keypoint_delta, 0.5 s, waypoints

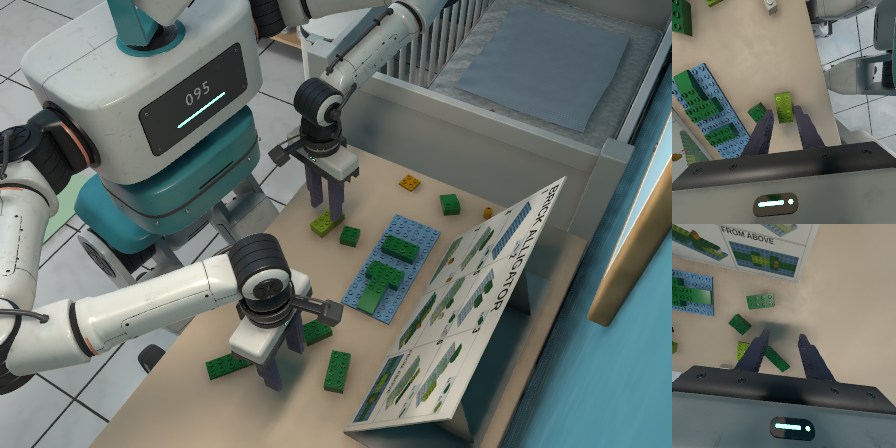R -109 860 400, 1 100 0, -46 0 -89, 54. L -54 920 745, 0 100 0, -72 0 69, 39. Base. Camera 977, -3 79 61, 100 4 0

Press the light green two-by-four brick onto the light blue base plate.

R501501499499499501499499501 L500530502493500506507500494 B500500500
